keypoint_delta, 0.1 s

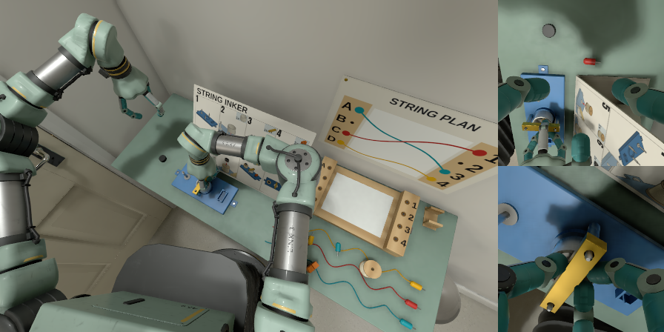R -215 726 283, -15 98 -10, 86 8 -50, 16, tips 0 -22 147, 9 9 143, -10 9 144. L -357 535 455, 0 100 0, -6 0 100, 60, tips 0 38 146, 33 -19 146, -33 -19 147. Base. Camera 793, -7 91 42, 100 8 0

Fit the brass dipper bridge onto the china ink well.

R500501500496500502504501498t500497500i503501501m497502501 L500500500500500496499500505i500499500m501501500 B500500500
